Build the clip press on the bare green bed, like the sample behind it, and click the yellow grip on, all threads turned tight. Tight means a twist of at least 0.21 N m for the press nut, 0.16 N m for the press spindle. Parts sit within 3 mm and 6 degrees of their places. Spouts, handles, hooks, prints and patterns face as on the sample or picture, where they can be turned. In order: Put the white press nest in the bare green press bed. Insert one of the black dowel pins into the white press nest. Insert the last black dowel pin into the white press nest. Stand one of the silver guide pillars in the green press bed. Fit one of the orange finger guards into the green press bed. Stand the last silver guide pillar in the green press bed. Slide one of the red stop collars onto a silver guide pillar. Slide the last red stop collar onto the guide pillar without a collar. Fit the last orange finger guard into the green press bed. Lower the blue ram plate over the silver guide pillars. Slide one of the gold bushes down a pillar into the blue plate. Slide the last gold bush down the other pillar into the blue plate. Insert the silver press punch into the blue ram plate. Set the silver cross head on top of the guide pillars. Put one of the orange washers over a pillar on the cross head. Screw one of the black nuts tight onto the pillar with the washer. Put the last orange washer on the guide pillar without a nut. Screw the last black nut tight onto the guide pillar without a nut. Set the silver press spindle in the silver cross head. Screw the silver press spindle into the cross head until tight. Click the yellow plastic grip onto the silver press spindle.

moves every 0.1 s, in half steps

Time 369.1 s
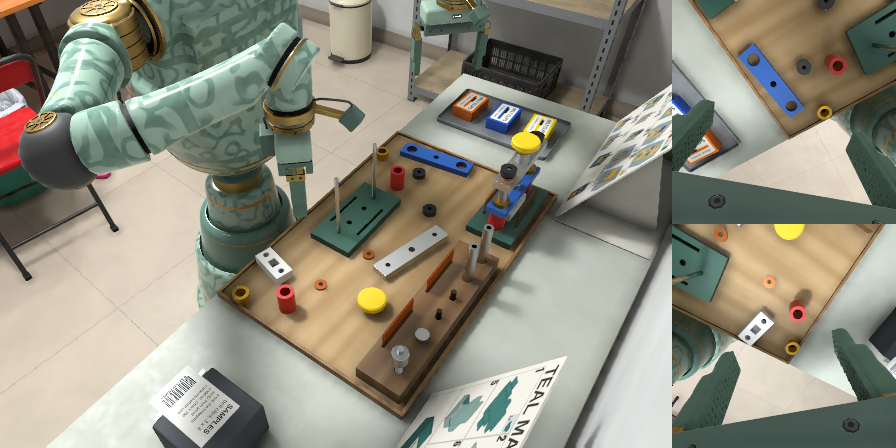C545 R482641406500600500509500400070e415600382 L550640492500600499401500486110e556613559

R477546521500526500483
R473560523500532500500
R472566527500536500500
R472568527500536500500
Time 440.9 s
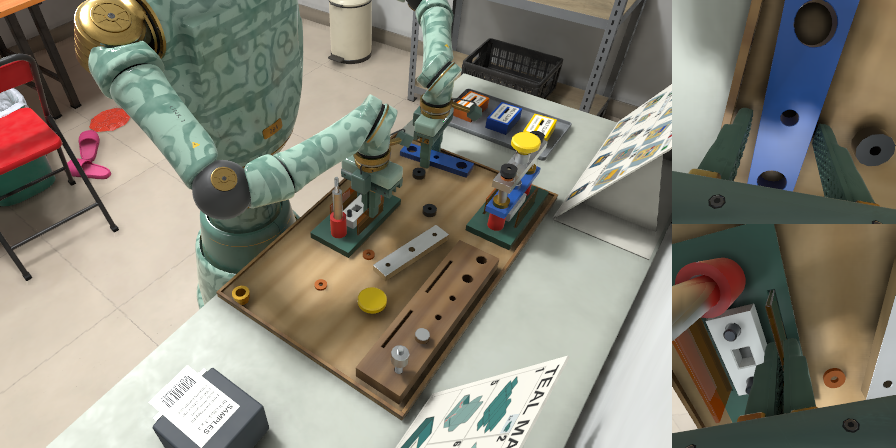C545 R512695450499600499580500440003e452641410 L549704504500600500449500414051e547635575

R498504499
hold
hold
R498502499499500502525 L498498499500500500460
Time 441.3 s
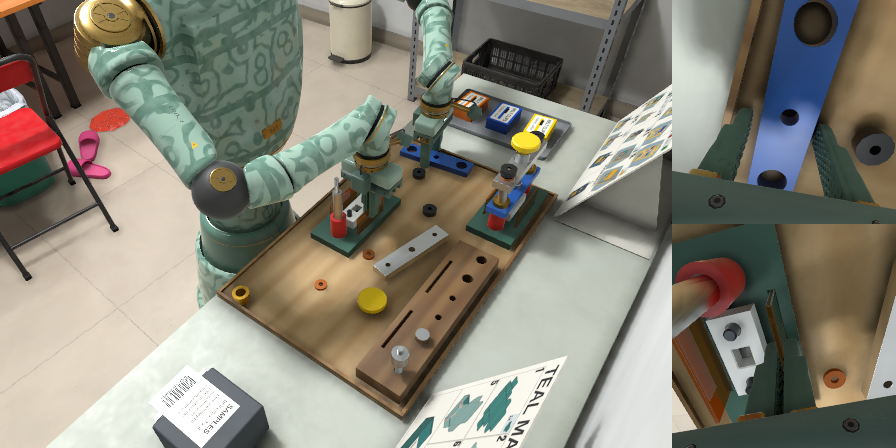C545 R512695450500600499580500440003e452641409 L549704504500600500449500414051e547635575

R498498499 L498498499500500500460
L500500500500500500460
R500492500 L500498500
R500474500 L500482500500504500500
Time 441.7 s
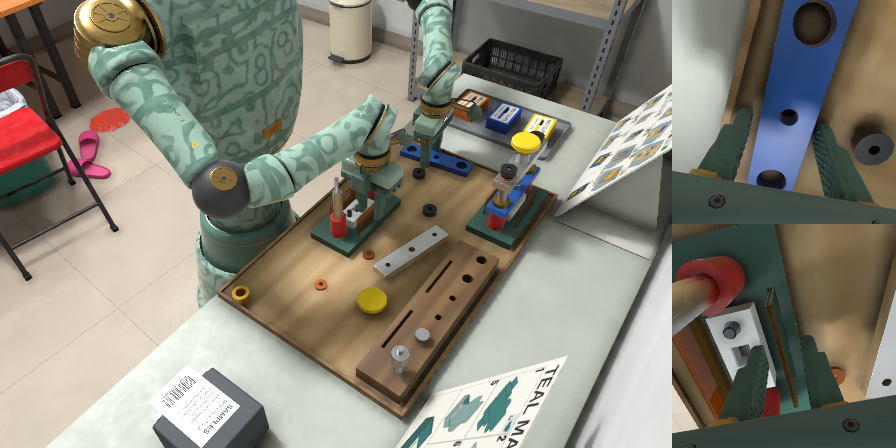C545 R512694450499600499580500440028e452640409 L549704504500600500449500414051e547635575

R498448496 L498464499500508500500
R492424483 L497450498500518500460
R488412468 L494442494500528500490
R477416448 L488434489500536500490
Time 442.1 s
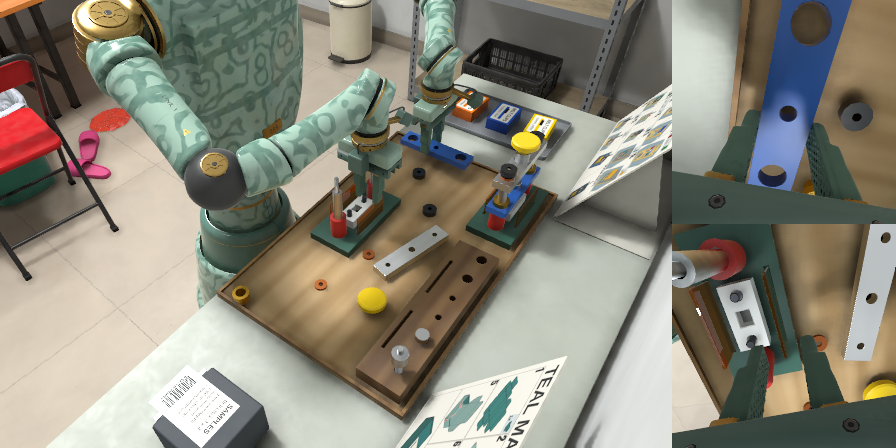C545 R511680446500600499580499440028e453631404 L548695504500600500438500421040e549630575

R466428432e460454449 L484434484500538500490
R454450421e439472447 L478436478500540500500
R443472416e425484450 L474440473500540500500
R433492417 L472442469500540500500
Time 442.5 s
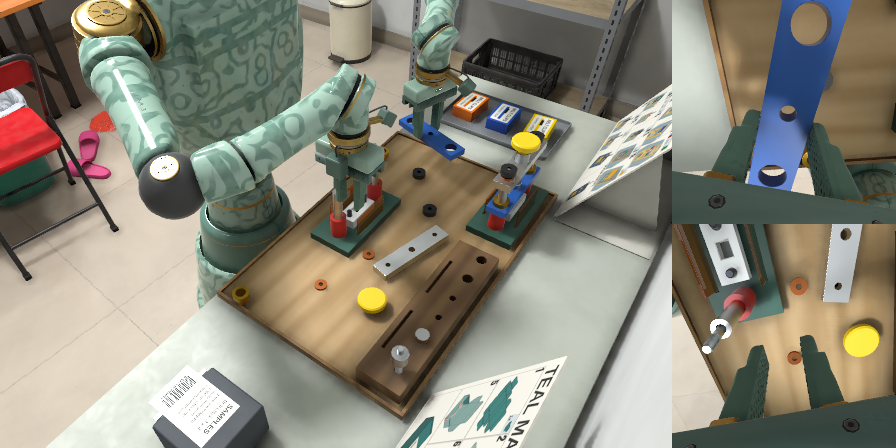C545 R500669428500600499580499440028e441624393 L544680499500600500416500445040e552625571

R425508421 L469446467500538500500
R420522430 L465450462500538500500
R417532437502500501500 L464454460500538500500
R413536447 L463458458500540500500
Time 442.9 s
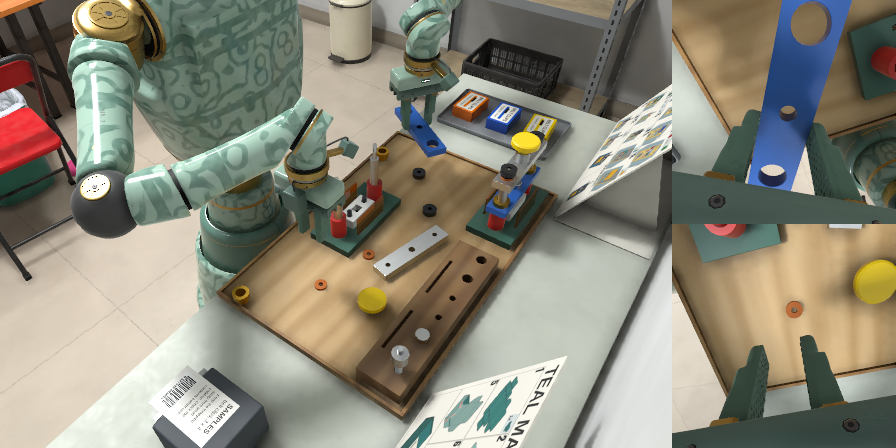C545 R483674414500600500580500440028e420625386 L537670490500600500404500471040e554621561

R410542455e393518494 L460460459500540500500
R409546463 L458464458500538500500
R409550471 L458466455500538500500e497492436
R411550479 L457470452500538500500
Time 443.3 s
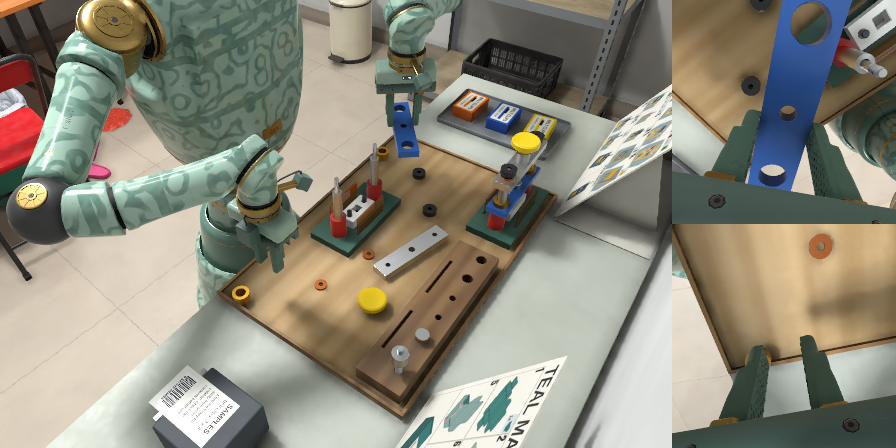C545 R464684406499600500580500440028e397628386 L528662481500600501400500500040e555618549

R415550487 L456474451500538500500
R432544493 L456476451500538500500
R455536499 L456478451498538499500
R477520502 L456484451498540499500
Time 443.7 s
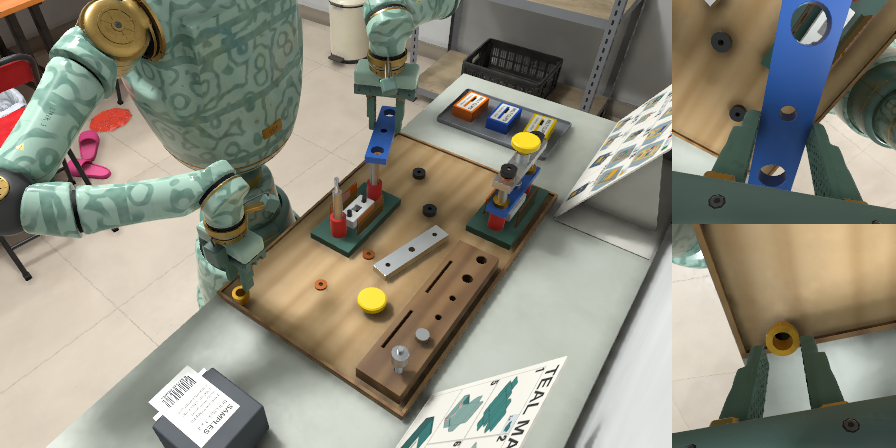C545 R451693405499600500580500440028e383625388 L518658470501600501404500528040e553616534

R492506502 L454488450499540502500e476508436
L454494450499538502500e472514438
L456500454500536500500e471516442
L466508465498530499500
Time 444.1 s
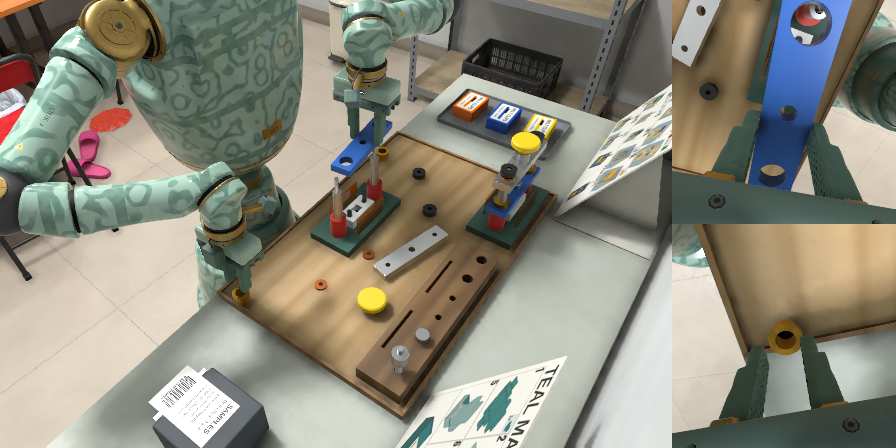C545 R451693405499600500580500440028e382625388 L509658460500600501416500554040e547618521

L478520478498522499500
L491534492499512502500
L497544498
L500548500
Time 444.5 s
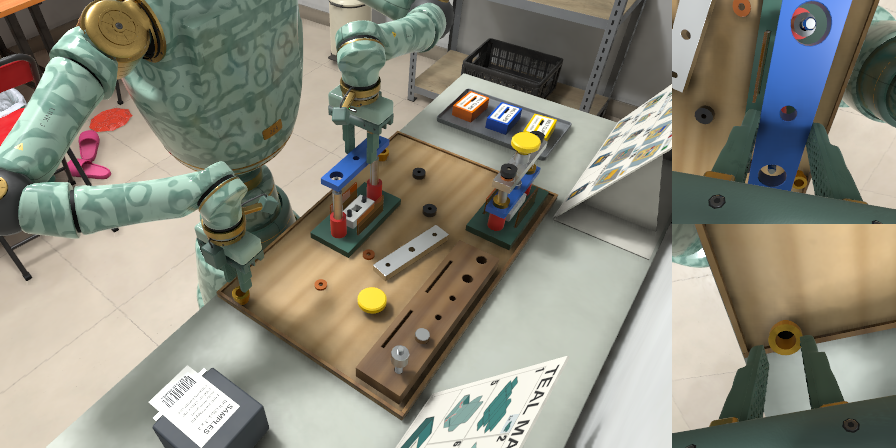C545 R451693405499600500580500440028e382625388 L507666458500600501420499560040e544625518

L500546500
L499528502
hold
L499498502
hold
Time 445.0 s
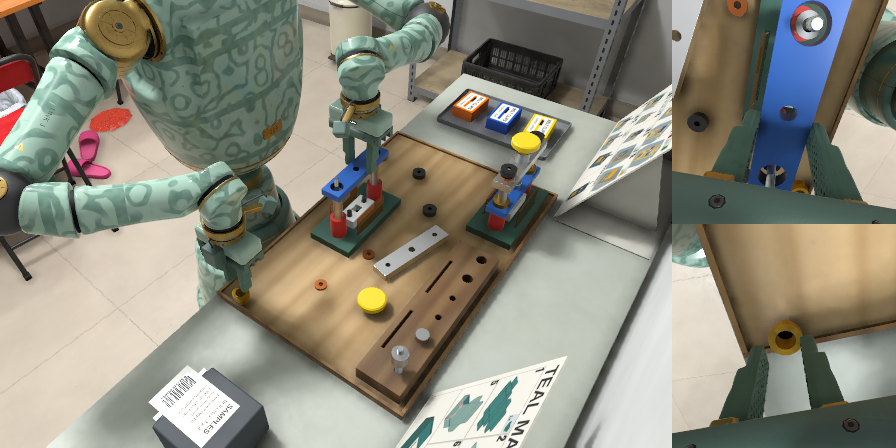C545 R451693405499600500580500440028e382625388 L507671458500600500420500560040e542630519

R500500500501500498526
L500492500
L500486500
R498514499
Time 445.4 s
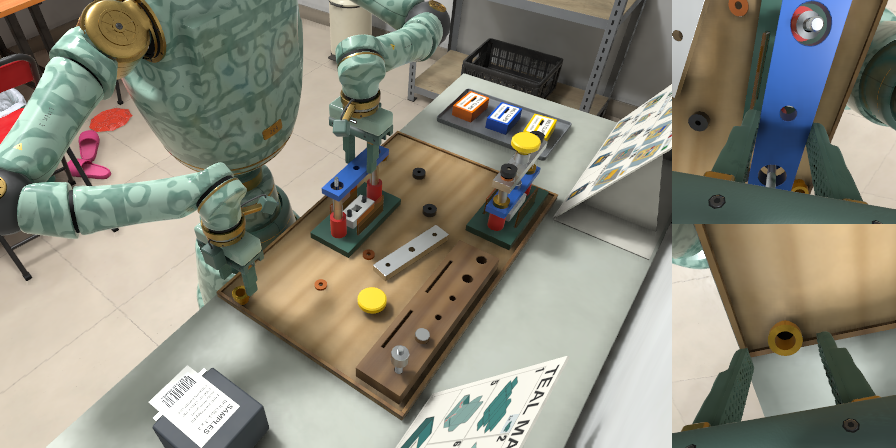C545 R451693405500600500580500440054e382625389 L507670458500600501420500560040e543629519

R499530497 L500496500500502500500
R499536497
R500532500
R499518502 L500498500
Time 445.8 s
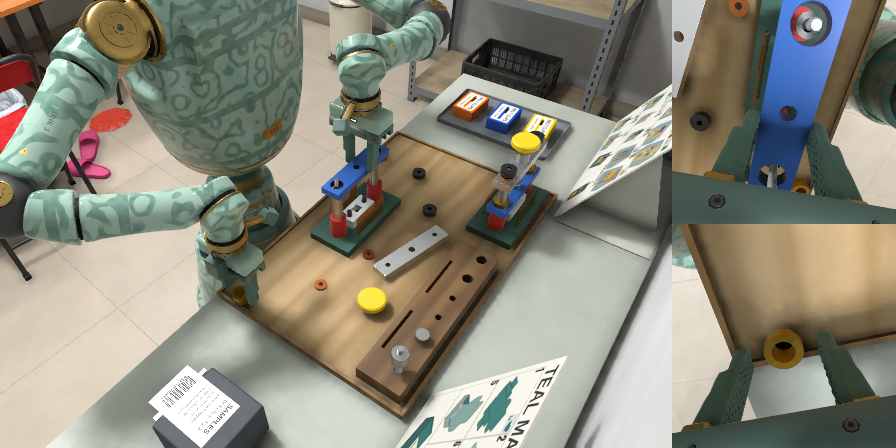C545 R451700404500600500580500440054e382628389 L507670458500600501420499561040e543629519

hold
hold
R498500499
hold
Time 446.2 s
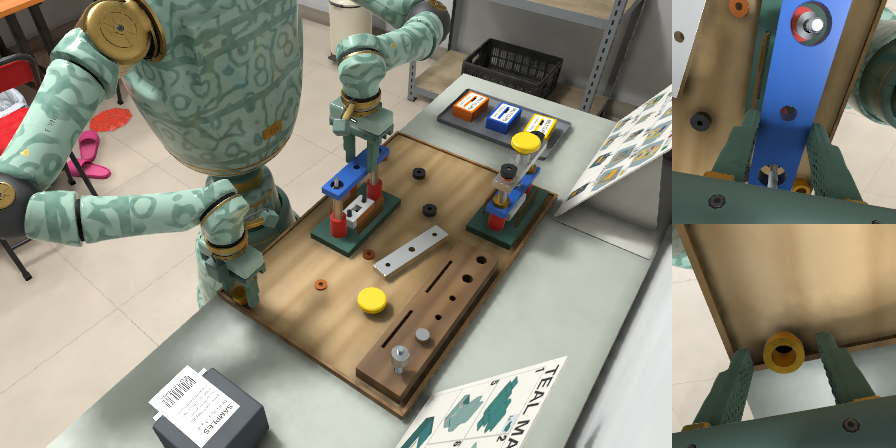C545 R451701404500600500580500440054e382628389 L507670458500600501420500561040e543629519

hold
hold
L499498502499500497500e496506499
L499502502e496508499
L499506502
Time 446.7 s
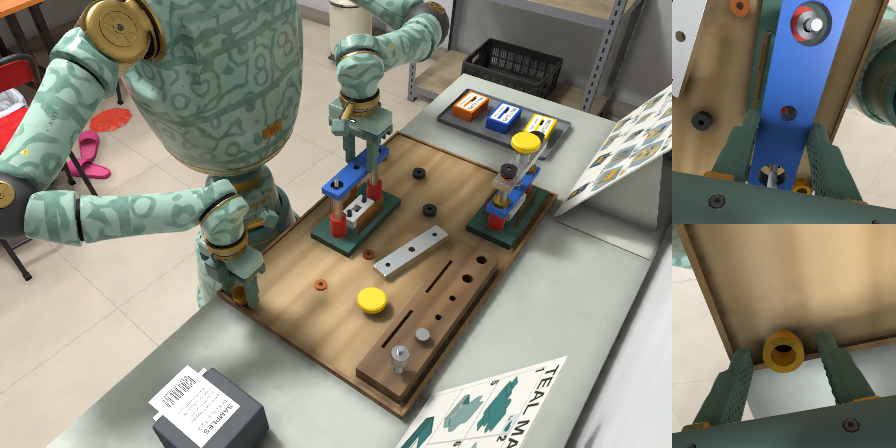C545 R451701404500600500580500440054e382628389 L507670458501600500420501561040e542630519

L499508502
L499504502
L499504502
L500504500
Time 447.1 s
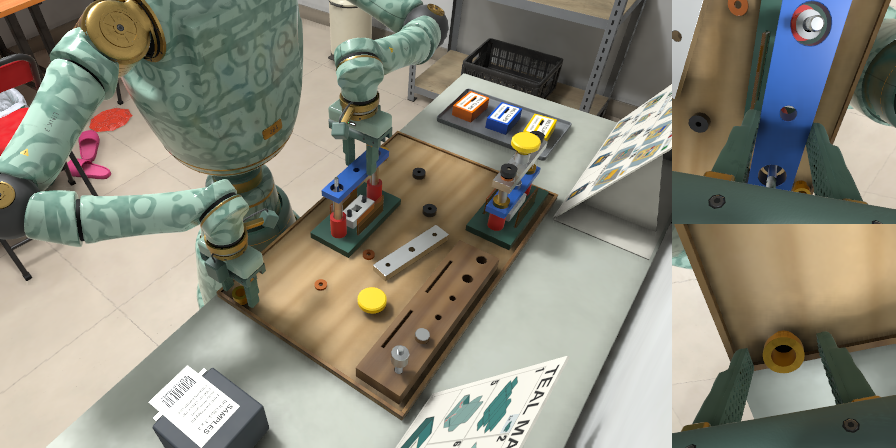C545 R451701404500600500580500440054e382628389 L507672458501600501420501561040e542631519

hold
hold
hold
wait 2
L500512500
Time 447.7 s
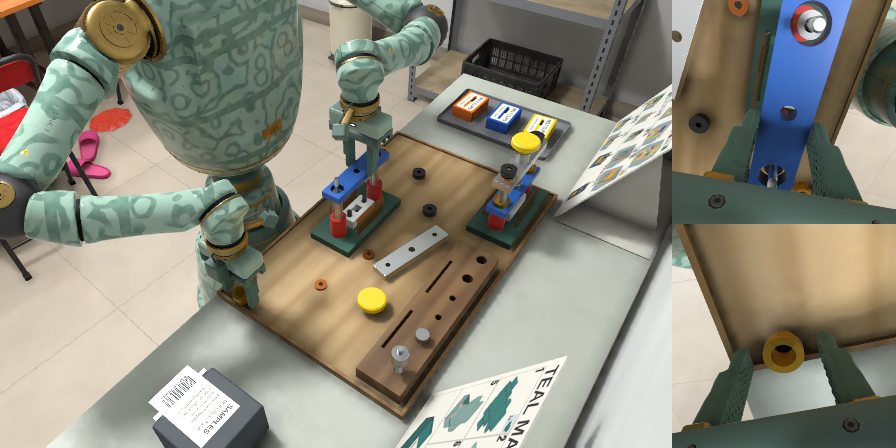C545 R451701404500600500580500440054e382628389 L508672458501600500420501561040e542631519

L502528501
L502544501
L502552501
L499550502
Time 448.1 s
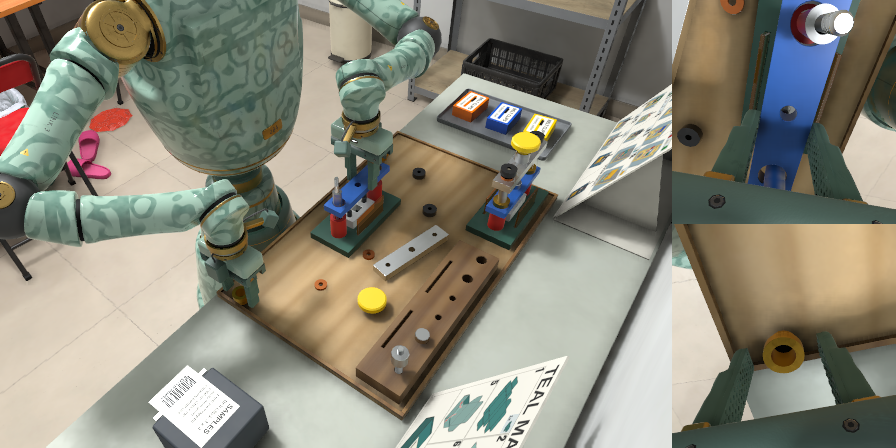C545 R451701404500600500580500440054e382628389 L508682458501600501420500561040e539638521

L499538502e482538512
L499522502e486526507
L499510502e493512503
Le499502502
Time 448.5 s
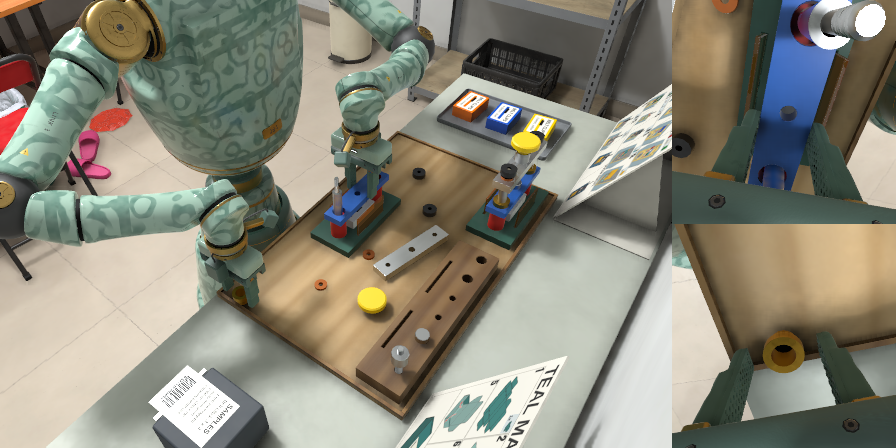C545 R451701404500600500580500440054e382628390 L508687458501600500420501561040e537643523

L500500500
L500500500
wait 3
L497498501
hold
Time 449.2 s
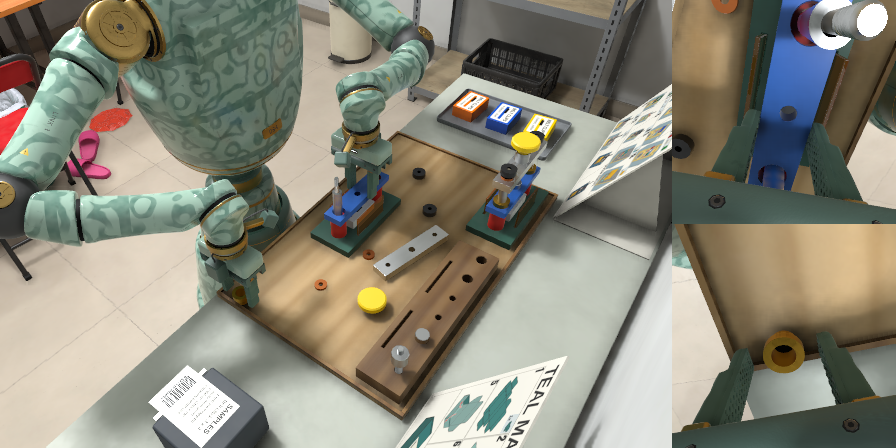C545 R451701404500600500580500440054e382628390 L508687458501600500420500561040e536643523

L498500499
hold
hold
R500498500500500500460 L502500501500500500515
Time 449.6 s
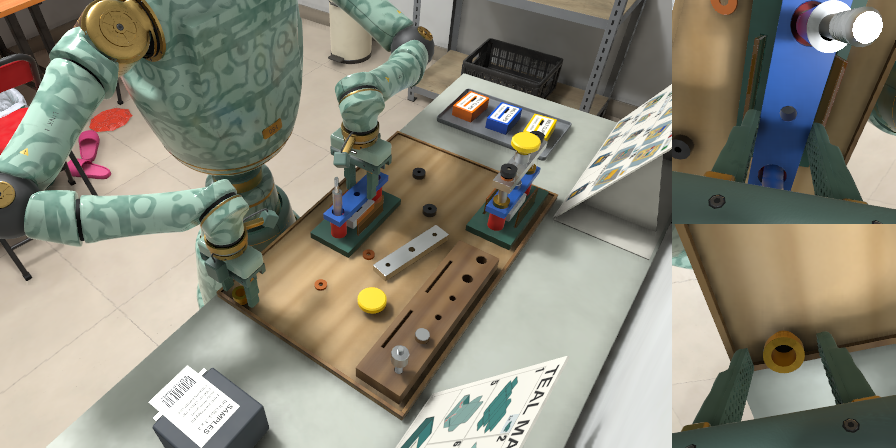C545 R451701404500600500580500440054e382628390 L507687458501600500421500561040e536643522

R500498500500500500460
R499498502500500500460 L502502501
R501496503500500500490 L501498503
R501480503500500500490 L507482512
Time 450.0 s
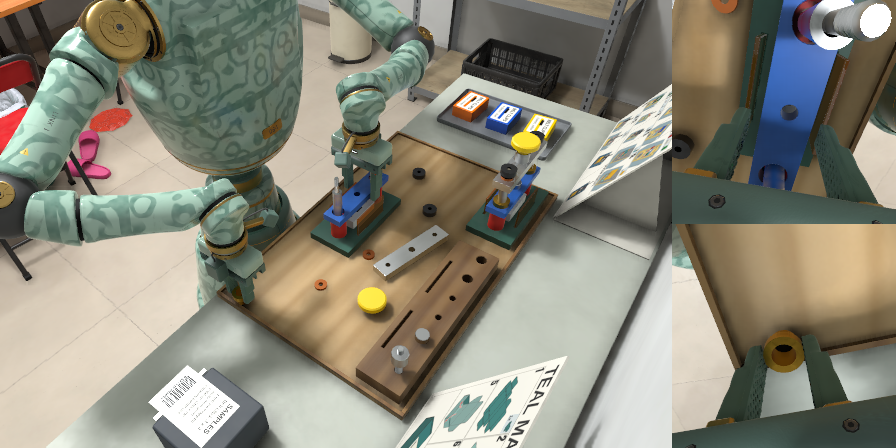C545 R451700404500600500580500440031e382628389 L508687458501600500421500561055e536644523

R506462506500500500490 L518466524
R521442519 L532456543
R538428533 L541454558
R554424545 L545468573
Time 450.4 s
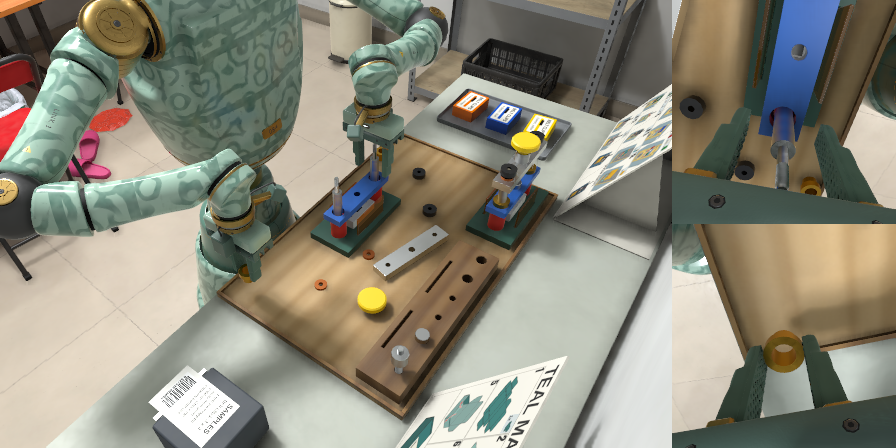C545 R456687409500600500580500440031e386627388 L515678468501600500421501561055e544637530

R559426552 L545486583502498501500e532492586
R563430557 L539504589e521508595
R565432558 L530518592e510514600
R567434559 L518532592
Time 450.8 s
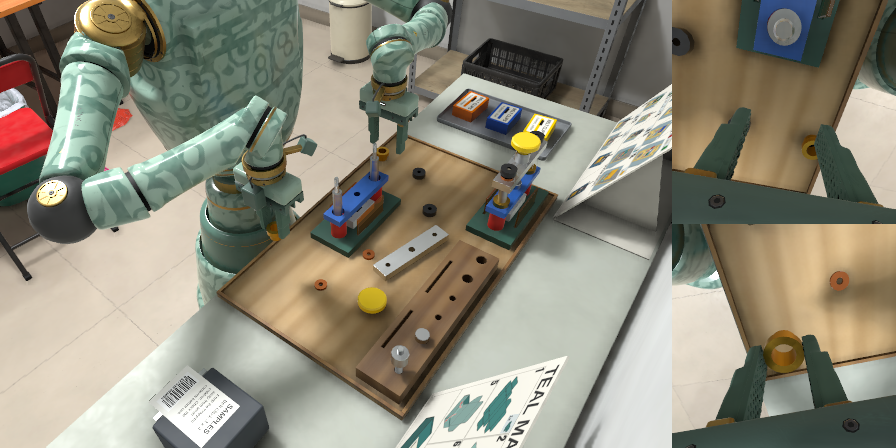C545 R470673421500600500580500440031e405626385 L522679486501600500420501560055e549637549

R568436557 L508540589
R569440558 L498548585
R570442561 L491550575
R570448561 L488544557
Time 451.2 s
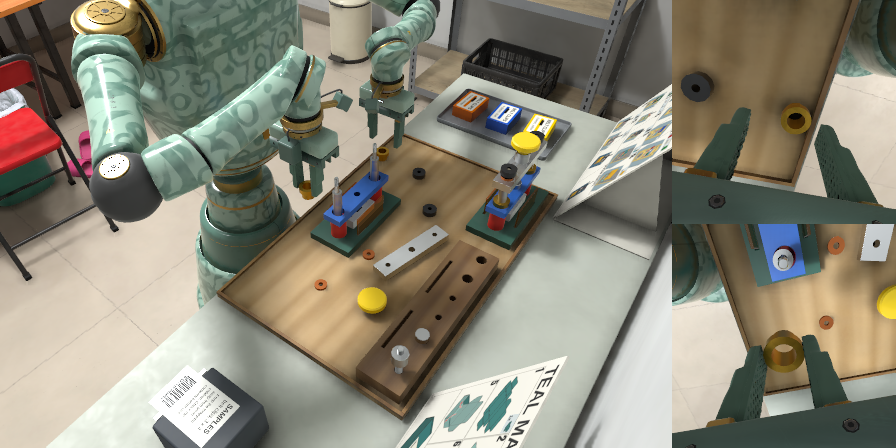C545 R485660434500600500580500440031e428618386 L522690503501600500420500560055e545642569

R568458557e595470534 L489536538
R554480545e570490532 L492520519
R537500532
R516518516
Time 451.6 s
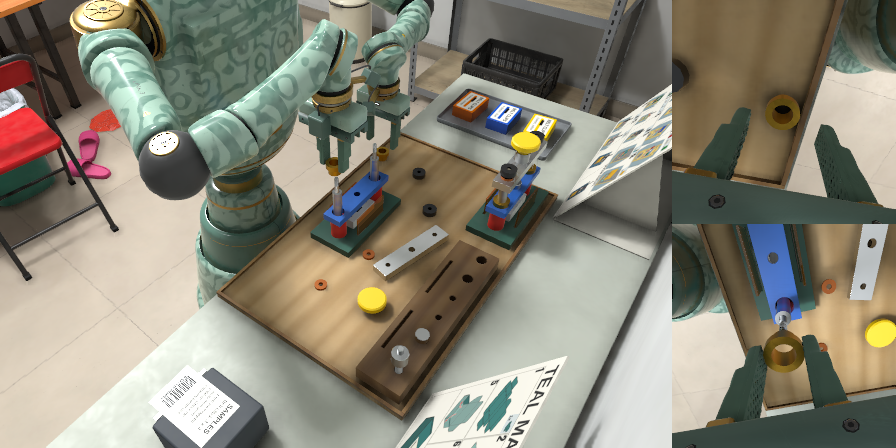C545 R496657442500600500580500440031e444614392 L521693507501600501420500560055e542644575

R504530505 L498500499
R498536499
R498538499
R498536499
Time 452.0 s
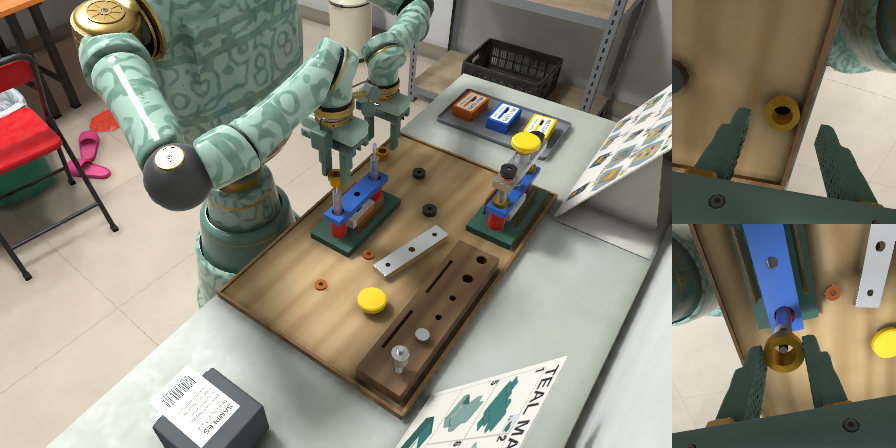C545 R496665442500600500580500440031e443620393 L520693507501600501420500560055e542644575

R499532502
R499518502
hold
hold
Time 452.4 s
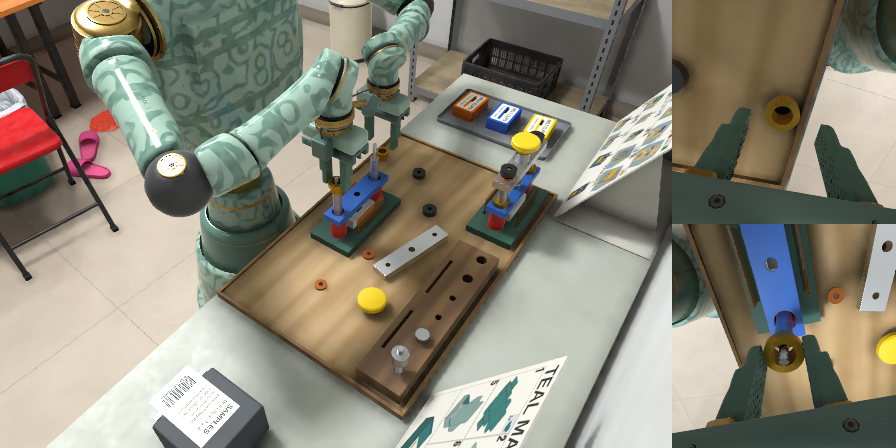C545 R496668442500600500580500440031e443624394 L521693507501600501420500560055e542644575

R498500499 L502516501
R498500499498500499500 L503530499499500502500
R500502500 L502534501e482524509
R499504502 L500530500
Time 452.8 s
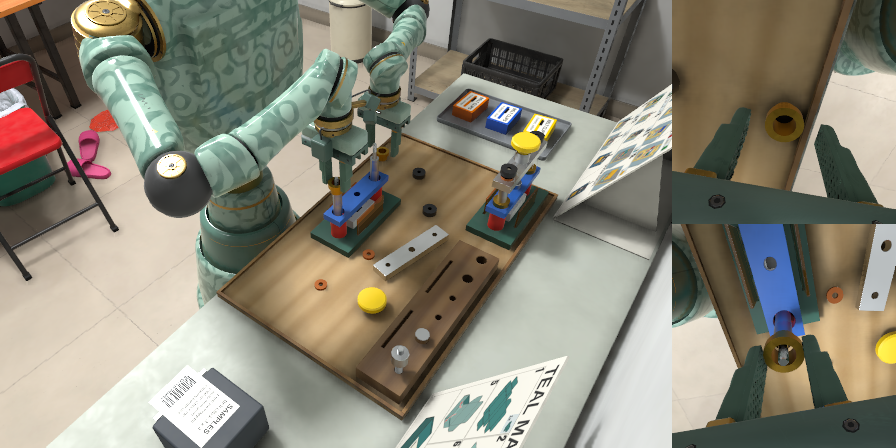C545 R496669442500600500580499440031e443624394 L521698507500600500420500560055e540647576

R499506502 L498518499
R500504500 L498506499
R500504500
R498504499
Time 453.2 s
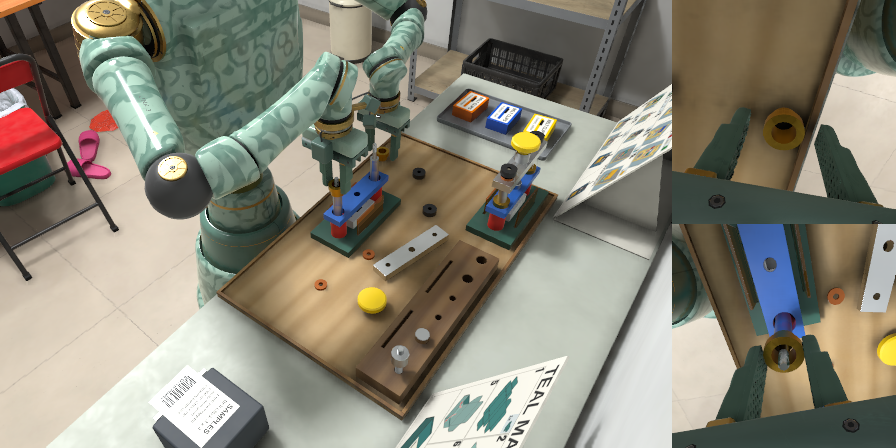C545 R496670442500600500580499440031e443625394 L521701507500600500420500560055e539648576

hold
hold
hold
R500520500e496524507
R500542500
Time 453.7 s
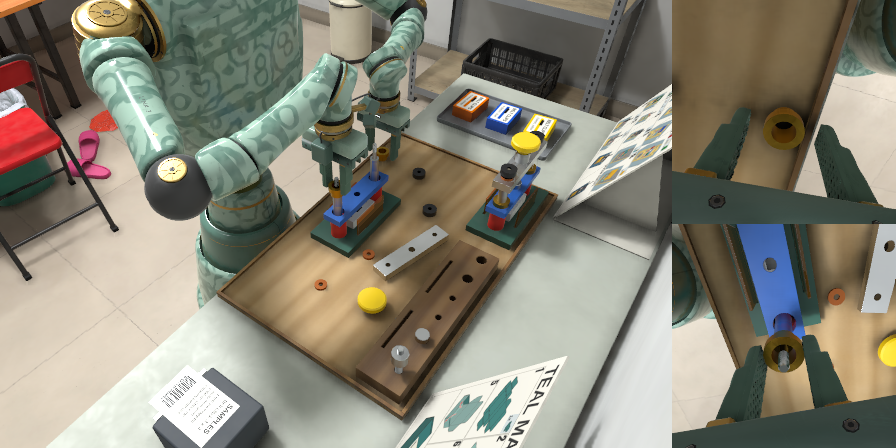C545 R496672442500600500580499440031e442627394 L521701507500600500420500560055e539648576

R498552499
R498546499
R498530499
R498514499
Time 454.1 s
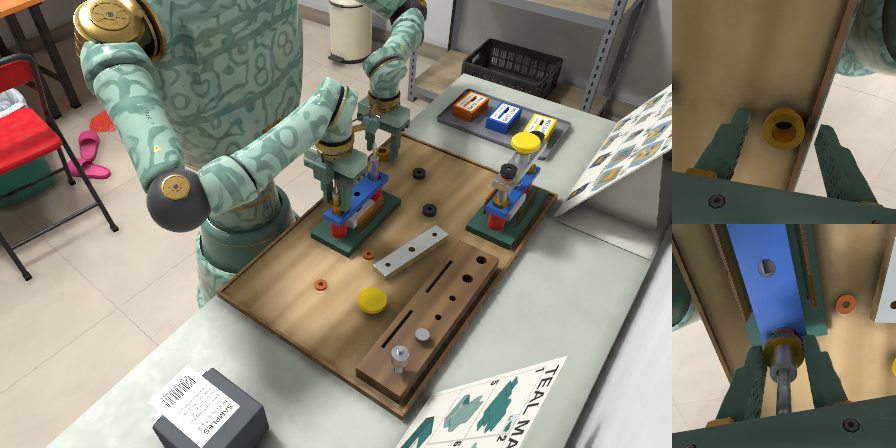C545 R495681442500600500580500440031e440634396 L521701507500600500420500560055e539648576

L500498500
hold
hold
hold
R500500500500500500527
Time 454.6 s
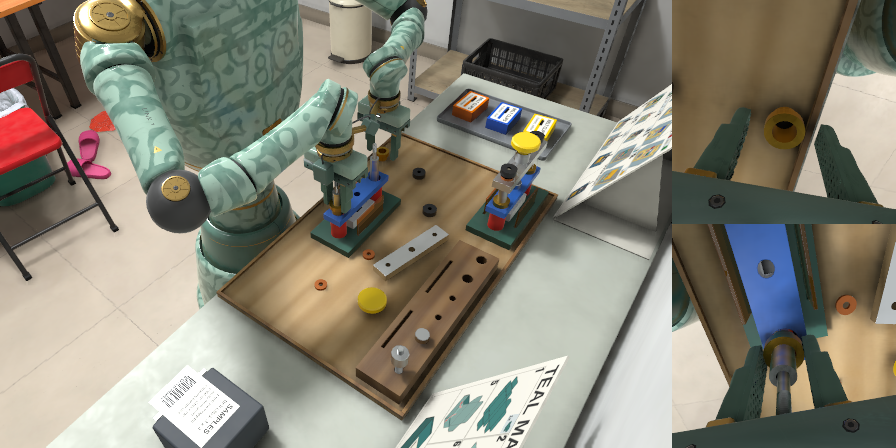C545 R496682442500600500580499440031e440635397 L521701507500600500420500560055e539648576

R500498500
hold
hold
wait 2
R504500508
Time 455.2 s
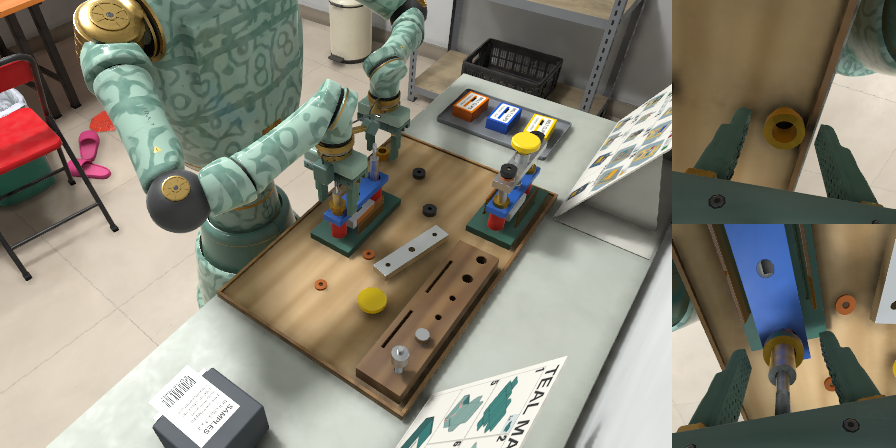C545 R496682442500600500580500440058e440634397 L521701507500600500420500560055e539648576

R516500523
R524508533
R526520534499502502500
R516526527
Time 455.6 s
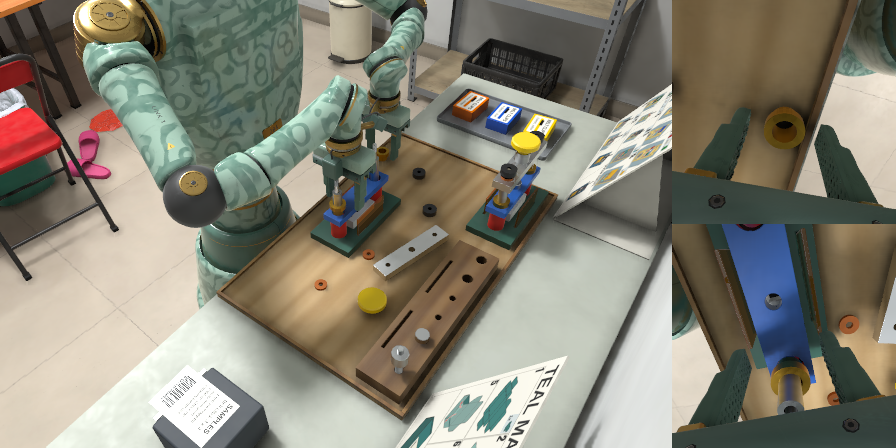C545 R500684448500600499580500439058e446636401 L521701507500600500420500560055e539648576

R501526517e502526516
R493518507
R492508504
hold
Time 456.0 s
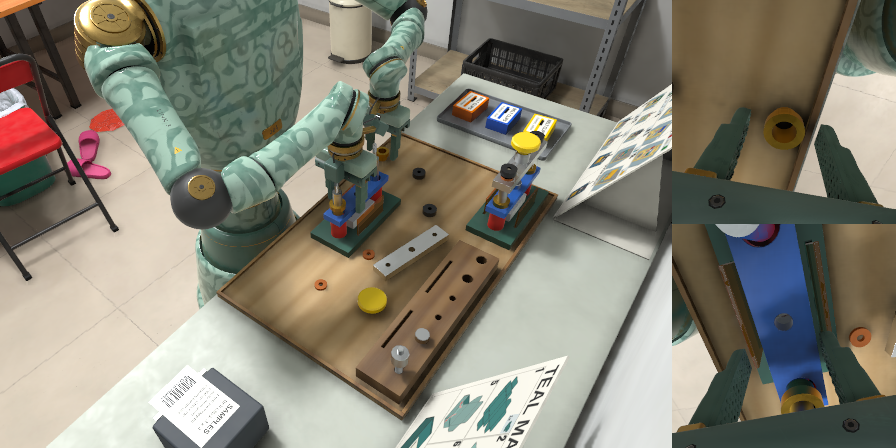C545 R500688450499600499579500439058e446639403 L521701506500600500420500560055e539648576

R496500502
hold
R497498501
R501494498
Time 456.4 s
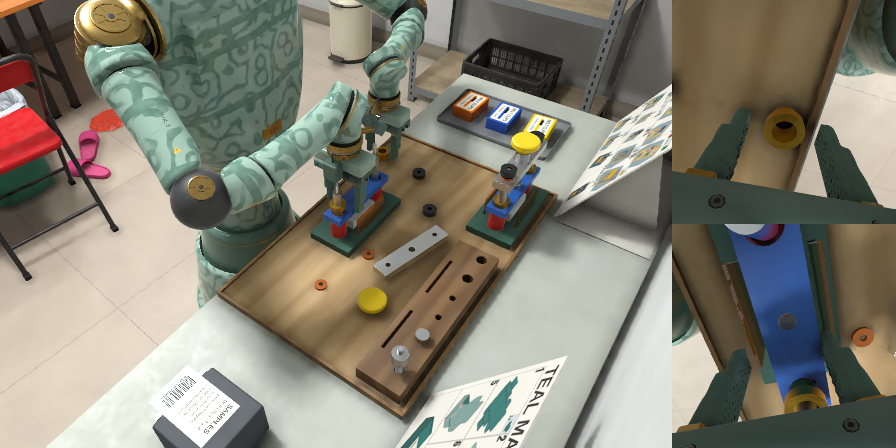C545 R499688451500600499579500439058e446639403 L521701507500600500420500560055e539648576

R509484494
R507472486
R493464478
R479464469
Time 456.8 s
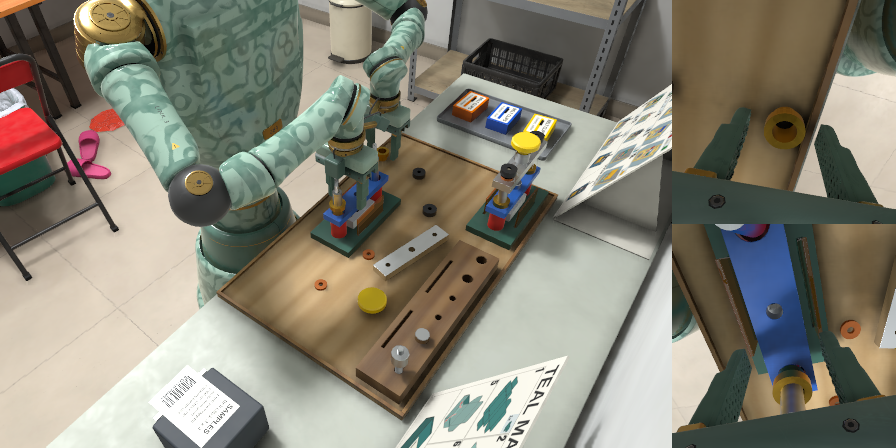C545 R500683448500600499579500439058e446635400 L521701507500600500420500560055e539648576

R473474468
R479486474
R489494488500500500500
hold
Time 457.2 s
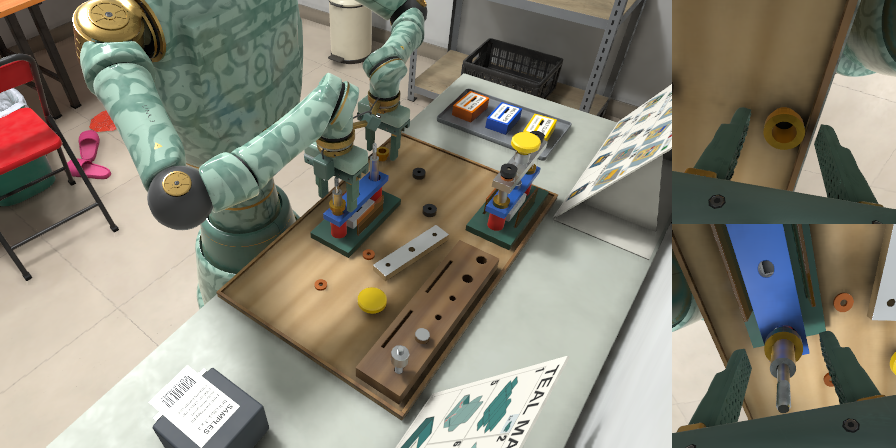C545 R496679442500600499579500439058e441632396 L521701507500600500420500560055e539648576

hold
hold
R498500499500500500463
hold
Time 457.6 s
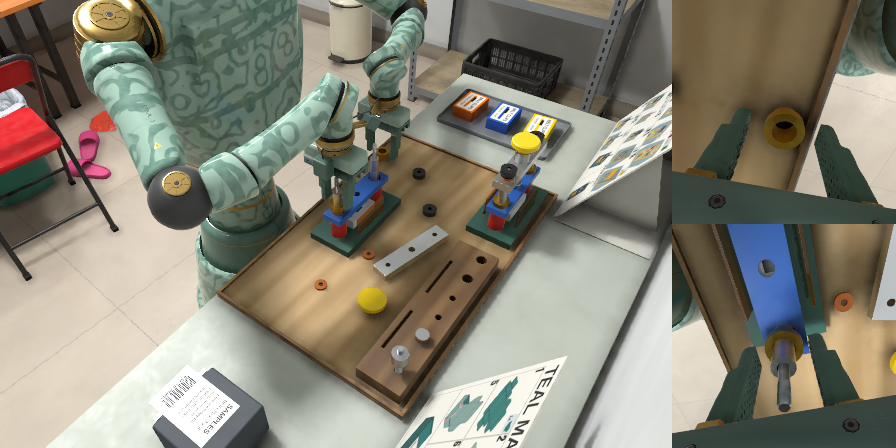C545 R496679442500600499579500439040e441632396 L521701507500600500420500560055e539648576

R500498500
R500500500
R500504500
R500508500
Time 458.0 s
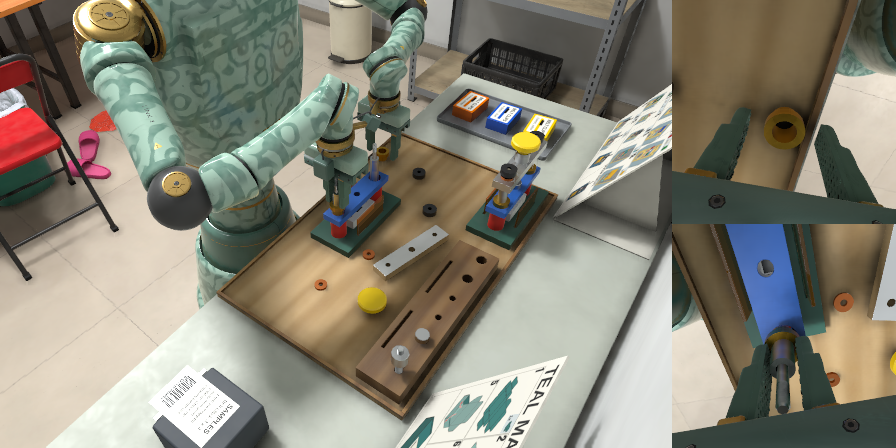C545 R496680442500600499579500439021e441632396 L521701507500600500420500560055e539648576

R501508503
R501504503
hold
R498504503
R496504502
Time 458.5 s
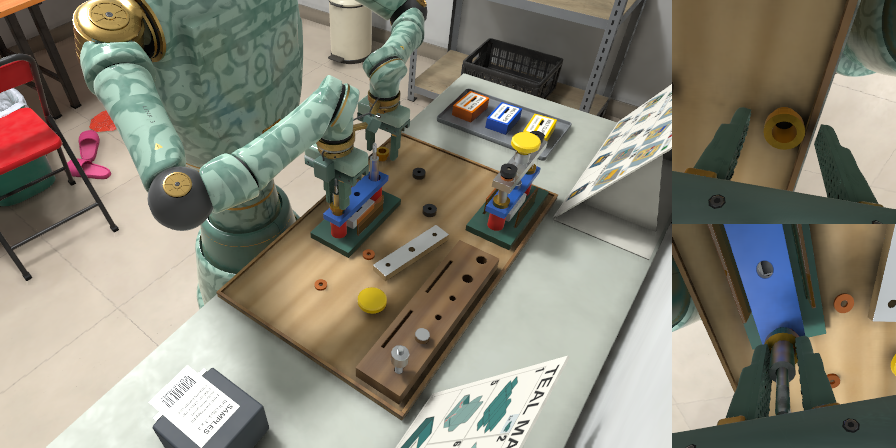C545 R496680442500600499579499439021e441633396 L521701507500600500420500560055e539648576

R494506501
R496506499
R497506498
R499506497
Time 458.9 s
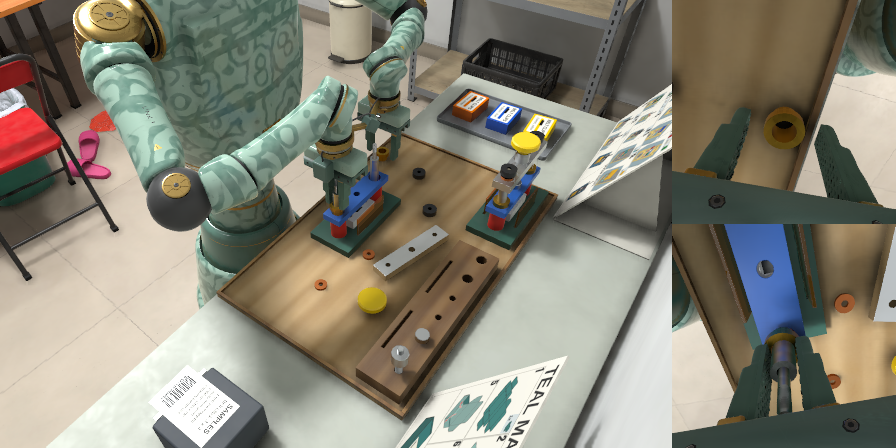C545 R496680442500600499579499439021e440633396 L521701507500600500420500560055e539648576

hold
R501504498
R502506501
hold
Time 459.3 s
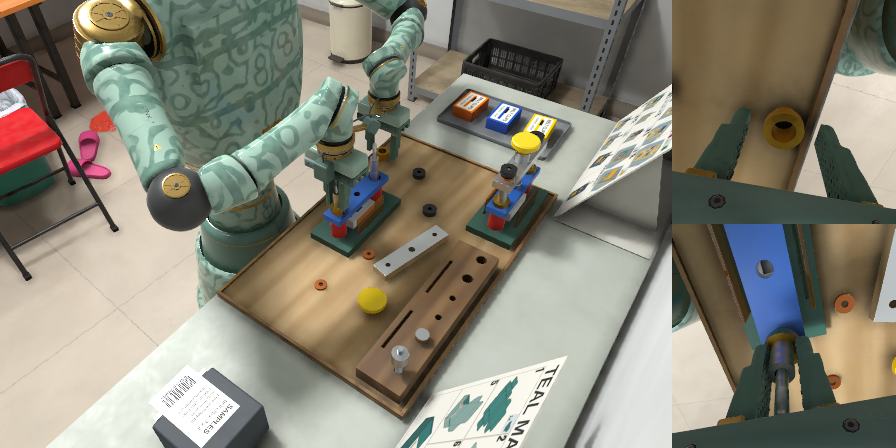C545 R496681442500600499579500439021e440633396 L521701507500600500420500560055e539648576

R501508503
R501512503
R499518502e494520508
R499524502
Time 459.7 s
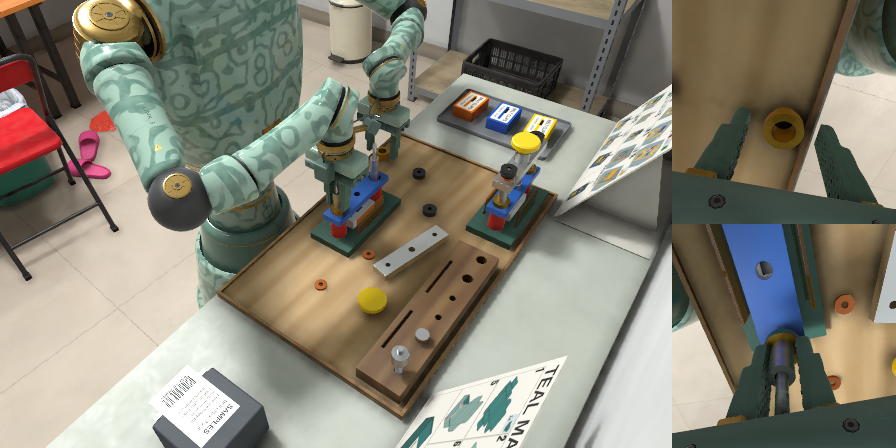C545 R496681442500600499579499439021e440634397 L521701507500600500420500560055e539648576

R497528501
R497530501
R497530501
hold
